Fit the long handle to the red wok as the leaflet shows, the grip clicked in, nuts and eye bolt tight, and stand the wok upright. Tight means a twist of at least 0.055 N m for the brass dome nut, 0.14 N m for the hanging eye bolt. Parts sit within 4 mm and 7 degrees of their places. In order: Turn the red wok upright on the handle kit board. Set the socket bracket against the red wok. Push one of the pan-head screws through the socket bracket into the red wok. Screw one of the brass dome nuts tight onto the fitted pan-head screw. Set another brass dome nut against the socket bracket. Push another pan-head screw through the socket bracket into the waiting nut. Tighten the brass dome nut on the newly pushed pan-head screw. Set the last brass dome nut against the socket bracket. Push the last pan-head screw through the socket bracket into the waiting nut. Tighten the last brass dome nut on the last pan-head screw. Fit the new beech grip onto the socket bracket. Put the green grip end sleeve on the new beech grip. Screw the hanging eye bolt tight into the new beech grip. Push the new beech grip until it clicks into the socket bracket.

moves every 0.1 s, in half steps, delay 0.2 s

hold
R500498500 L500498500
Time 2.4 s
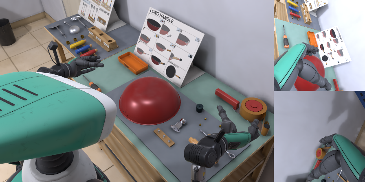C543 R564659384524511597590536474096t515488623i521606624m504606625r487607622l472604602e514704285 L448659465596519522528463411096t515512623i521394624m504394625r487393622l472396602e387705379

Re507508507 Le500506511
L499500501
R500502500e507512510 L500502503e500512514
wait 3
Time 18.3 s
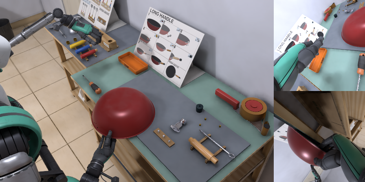C543 R452732429523436573520577561010t515535625i521561625m504558625r487561622l472572610e423697311 L423688540514599498402514513000t565405580i523420605m505416611r487421606l468432591e324665506

Rt500505500i500496500m500501499
Rt500505500i500495500m500501499
Rt502517493i499491497m501493498r500498499l500499500
Rt504533481i499482491m501488495r500495498l500498499
Rt507544468i498474485m501484492r501493498l500497499
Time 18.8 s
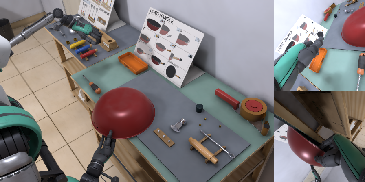C543 R452732429523436573520577561003t515540625i521558626m504558625r487562622l472572610e423697311 L423688540514599498402514513000t565405580i523420605m505416611r487421606l468432591e324665506

Rt507543470i499476487r501493498l500497500
Rm500485492l500496500
Ri498476487r500493497
hold
R500496500497498503500
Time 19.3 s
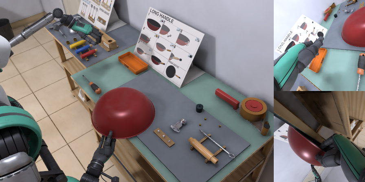C543 R452732429523435572521576562000t514544623i520555624m501556625r488560621l472571609e423697311 L423688540514599498402514513000t565405580i523420605m505416611r487421606l468432591e324665506

R514466503491494503500
R529432508486490502500
R538412511483486502500
R538410514481486504500t508540472i499475487m505484492l500497500e546450470
R538410517481486504500e546454479
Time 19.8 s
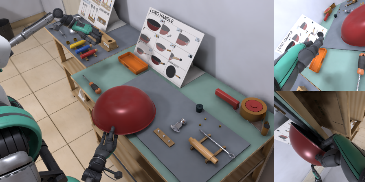C543 R456723430521441578517580557000t514544623i521556624m500556625r487559621l472569609e426694308 L423688540514599498402514513000t565405580i523420605m505416611r487421606l468432591e324665506

R538412520482486501500e534466487
R537416525479484501500m505483491l500498500e517488501
R540418528479484501500t508539473r501495499l501497500e508508514 L500498500
R540420531477482499500
R540422534475482499500
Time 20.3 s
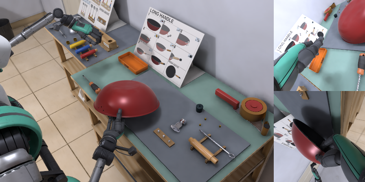C543 R466701436511457589509590542000t515545623i520556625m501555625r487559620l472566609e434685303 L423688540514599498402514513000t565405580i523420605m505416611r487421606l468432591e324665506

R539426535473480498500t507540473r501495498l500498500
R536432535473478495500
R532434533473476495500
R527436535473476495500r501496499l500498500
R523436533471476492500
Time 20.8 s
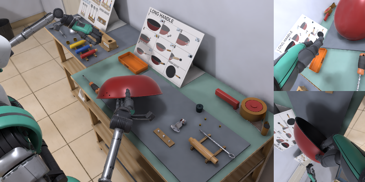C543 R477682447491482598506598519000t515544623i520556624m501555625r487557620l473563609e451682317 L423688540514599498402514513000t565405580i523420605m505416611r487421606l468432591e324665506

R520438533471478489500
R517440530471482489500t506540473l500497499
R513444529468486489500
R512450527468488486500
R512456527468488483500
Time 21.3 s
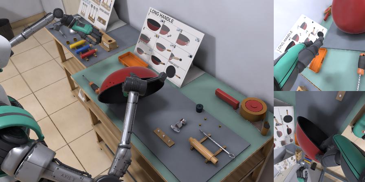C543 R481669454473508596512599495000t515544623i520556625m501554625r488556620l473560609e463675334 L423688541514599498402514513000t565405580i523420605m505416611r487421606l468432591e324665506

R510464529468488483500
R510470531469488485500e519436576
R512474533471486484500e512434571
R510478531469486482500r500497499
R507480534472486482500
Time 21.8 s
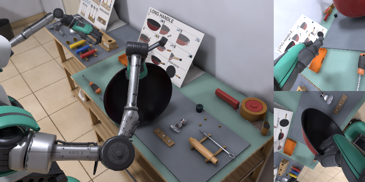C543 R484662462465540585528591468000t516543623i520556624m502553624r488554620l473559608e472660355 L423688541514599498402514513000t565405580i523420605m505416611r487421606l468432591e324665506

R507482534472486482500
R506486530474484481500
R505490526474484481500t504539474i500474486m503485491r501497499
R502494520475482479500
R501496516479480478500
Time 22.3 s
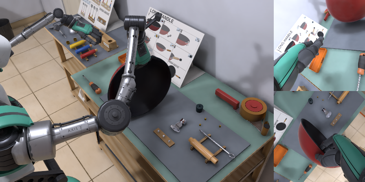C543 R486660471463569562550571450000t516545623i520557625m503554625r488553620l473559608e469642378 L423688541514599498402514513000t565405580i523420605m505416611r487421606l468432591e324665506

R498500513481478477500t502538474i499473485m499487493r500497499
R494502511482476478500e485472525
R493506510482474478500e488464517
R493506507482474478500e490462510
R493506504484474477500i498473486m496487493r501495498e491472511
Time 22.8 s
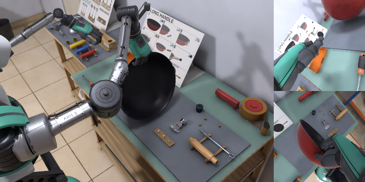C543 R486662474468586540573550453000t518545623i522557625m509554625r488554621l473559608e465634387 L423688541514599498402514513000t565405580i523420605m505416611r487421606l468432591e324665506

R494506503484474477500e491484511
R491506505484472477500
R487510507485472478500t501537476i499472485m498486492r500495498
R484508507488472478500
R481510507489472477500
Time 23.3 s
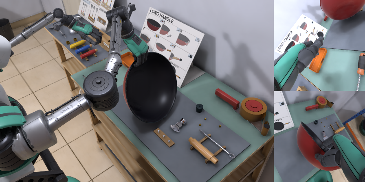C543 R485665474477595521589530466000t517545623i520557625m507554625r488553620l473559608e463630389 L423688540514599498402514513000t565405580i523420605m505416611r487421606l468432591e324665506

R477512508491470479500r501494497
R473512509494468479500
R470512509495468480500
R467514509496466481500e506500489
R463516510498466480500e506498489
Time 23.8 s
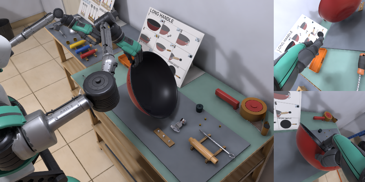C543 R480670477490599509599511491000t517545623i520557625m505554625r488553620l473559608e463631389 L423688541514599498402514513000t565405580i523420605m505416611r487421606l468432591e324665506

R463516510498466480500e504502493
R464516509499466482500e506506492
R466514507501466480500e507510487
R466518502501466480500
R469520496502466479500
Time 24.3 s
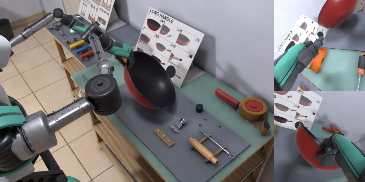C543 R471676480503600506597496523000t517545623i520557625m505554625r488553620l473559608e464632387 L423688541514599498402514513000t565405580i523420605m505416611r487421606l468432591e324665506

R475524488504466477500
R479526481505468479500
R484530474506468478500t500537476m500486491r501493497
R485532470509468478500
R488534464511468476500
